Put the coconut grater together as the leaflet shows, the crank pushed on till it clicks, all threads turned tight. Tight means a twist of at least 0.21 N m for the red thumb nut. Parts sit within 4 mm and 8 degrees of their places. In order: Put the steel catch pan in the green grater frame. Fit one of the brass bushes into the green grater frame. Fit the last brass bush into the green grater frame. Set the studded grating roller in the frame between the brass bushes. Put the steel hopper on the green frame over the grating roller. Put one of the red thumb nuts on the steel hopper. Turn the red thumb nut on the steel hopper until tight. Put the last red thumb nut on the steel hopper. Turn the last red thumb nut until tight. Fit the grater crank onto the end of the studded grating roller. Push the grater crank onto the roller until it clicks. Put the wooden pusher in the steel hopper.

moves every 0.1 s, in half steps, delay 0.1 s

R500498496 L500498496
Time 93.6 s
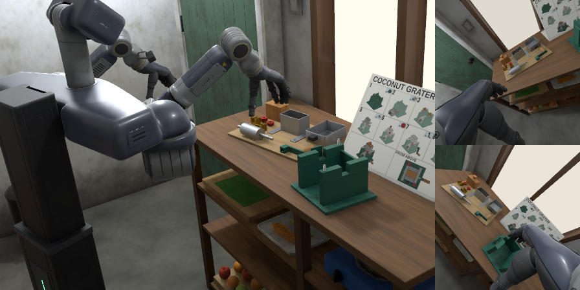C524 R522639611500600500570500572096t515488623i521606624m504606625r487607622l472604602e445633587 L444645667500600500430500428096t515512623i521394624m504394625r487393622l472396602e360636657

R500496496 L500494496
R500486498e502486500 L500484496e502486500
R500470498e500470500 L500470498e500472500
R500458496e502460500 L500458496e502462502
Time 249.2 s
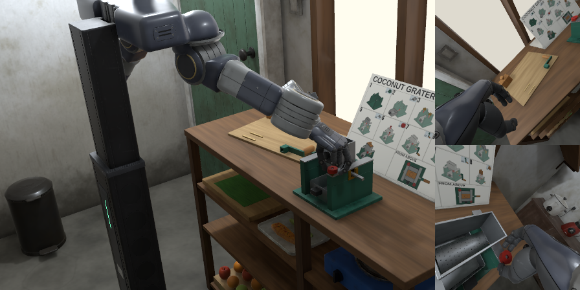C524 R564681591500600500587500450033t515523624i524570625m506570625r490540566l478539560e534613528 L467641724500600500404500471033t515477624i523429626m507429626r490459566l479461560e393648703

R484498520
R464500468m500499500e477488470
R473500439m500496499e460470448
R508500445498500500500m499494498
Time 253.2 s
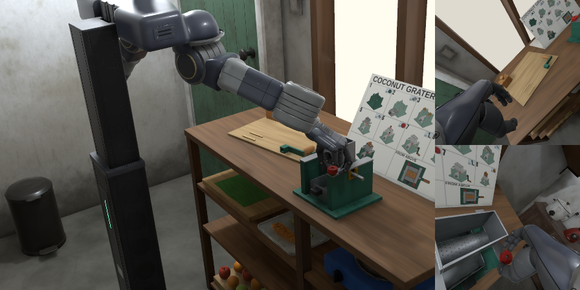C524 R565682590500600499593500463033t515523625i524570625m506571625r490540566l478539560e533607525 L467641724500600500404500471033t515477624i523429626m507429626r490459566l479461560e393648703

R498498496502454500500
R498498498502454500500
R498498500502458500500t500505500i500496500m500496500e480456480
R498498500500476500500i500495500m500490500
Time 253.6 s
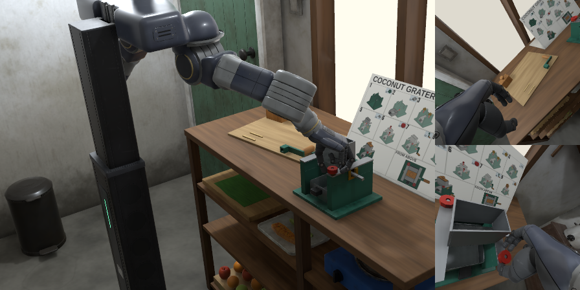C524 R564682589500600500600500497032t515523625i524570625m506570625r490540566l478539560e528597519 L466641724500600500404500471033t515477624i523429626m507429626r490459566l479461560e393648703

R500498500500492500500t500501500i500495500m500495500
Ri500495500m500495500
R500500498t500502499i500497500m500499500
Rt501516496i499495498m499494497r500500498l501500498
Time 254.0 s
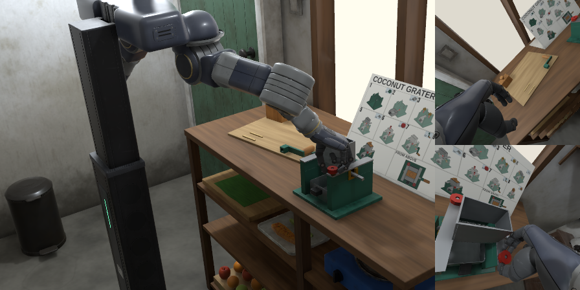C524 R564681589499600500600501500026t515523625i524564625m506563625r490540566l478539560e528596519 L467641724500600500404500471033t515477624i523429626m507429626r490459566l479461560e393648703

Rt502529491i498490496m499488495r500500497l501500497
Rt504537485i498486494m499484492r500500497
Rt503535486i498486495r500500497l501500497
Ri498485495r500500497
Rr500500497l501500498
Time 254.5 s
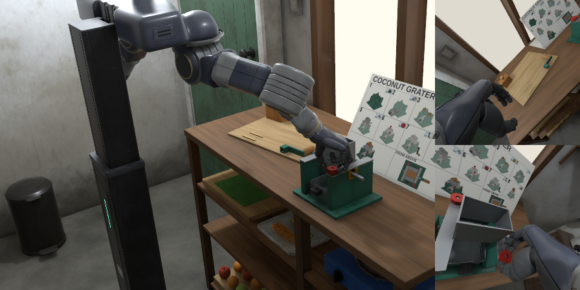C524 R564682589499600500600501500020t516527624i523562624m506562625r490540562l479539556e528596519 L466641724500600500404500471033t515477624i523429626m507429626r490459566l479461560e393648703

Rr500500497l500500498
R502498498500504500500l500500498
R502498498500518500500r500501497l500500498
R502498498500532498500
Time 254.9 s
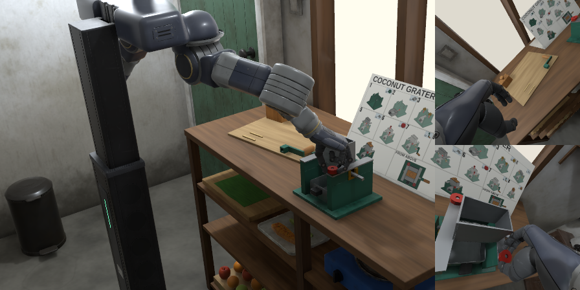C524 R564682589499600500600501498020t516527624i523562625m506562625r490540559l479539554e529598519 L466641724500600500404500471033t515477624i523429626m507429626r490459566l479461560e393648703

R500498498500538498500l500501498
R500498498500540500500e521536524
R500498496500540500500i498488495m499483492r499501499
R500498496498540500500
